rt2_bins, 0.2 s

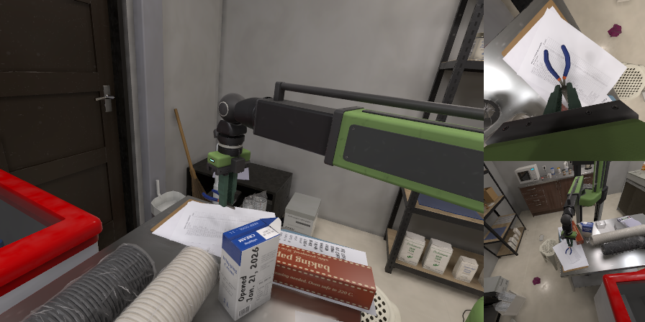R 646 315 902, 0 0 -100, 39 -92 0, 14. Camera 29 512 1263, 88 -33 -35, -32 -94 8

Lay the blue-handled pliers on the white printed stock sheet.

0 126 96 128 129 128 73 235
